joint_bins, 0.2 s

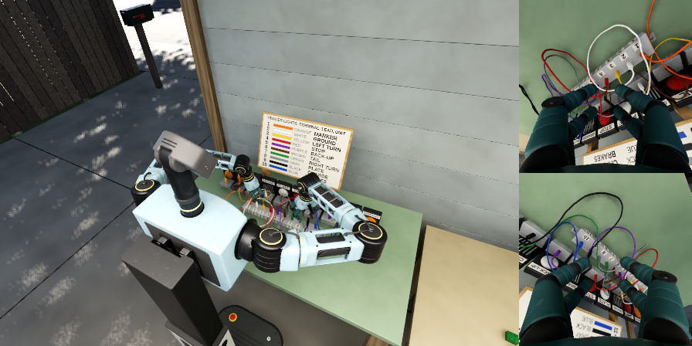R joints 78 59 -88 118 -103 74 104, 449 -183 232, 15 14 -98, -71 71 -1, 40, tips 19 -28 131, 19 28 131, -19 28 131, -19 -28 131. L joints 84 35 -100 102 -106 66 120, 488 74 191, 19 -14 -97, 65 76 1, 23, tips 19 20 131, 19 -19 131, -19 -20 131, -19 20 131. Torso joints 821. Base. Camera -275 -464 1154, 62 42 -66, 49 -87 -9

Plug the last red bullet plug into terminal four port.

130 135 131 136 132 131 128 91 128 128 128 128 128 128 128 128 128 128 128 128 136 156 132 155 136 136 118 72 128 131 128 128 125 128 128 125 128 128 131 128 128 128 128 128
